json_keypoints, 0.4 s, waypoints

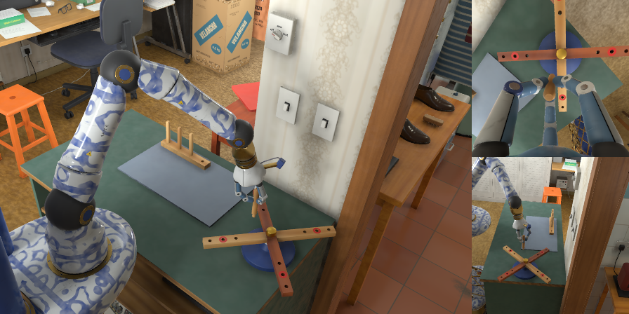R 501 -239 211, 25 -15 -96, -95 -26 -20, 10, tips 0 -12 146, 11 6 146, -12 7 146. Base. Camera -348 -728 1114, 65 44 -61, 61 -79 8
{"arm": {"points": [471.3, -220.2, 325.7, 514.8, -234.7, 213.8, 486.6, -242.4, 207.8], "thumb": [0.0, -12.1, 145.6], "index": [11.2, 6.4, 146.3], "middle": [-12.0, 6.6, 145.7]}, "base": [0.0, 0.0, 0.000]}

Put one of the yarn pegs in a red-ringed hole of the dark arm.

{"arm": {"points": [403.7, -352.8, 312.7, 441.0, -378.7, 200.7, 411.4, -378.3, 194.7], "thumb": [0.0, 6.9, 134.0], "index": [-15.1, -8.4, 126.1], "middle": [14.0, -6.4, 127.7]}}
